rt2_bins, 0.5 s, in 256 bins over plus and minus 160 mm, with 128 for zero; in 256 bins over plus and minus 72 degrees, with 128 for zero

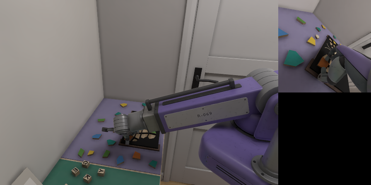R 491 208 15, 1 -12 -99, 63 -77 9, 8, tips 16 27 104, 18 68 105, 7 32 70, -8 29 64, -17 31 57. Base. Camera -56 634 650, 66 -58 -47, -65 -76 2

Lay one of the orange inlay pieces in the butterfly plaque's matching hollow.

0 128 128 134 129 128 128 219 127 121 129 126 136 130 128 129 133 128 128 133 127 128 130 128 128 128
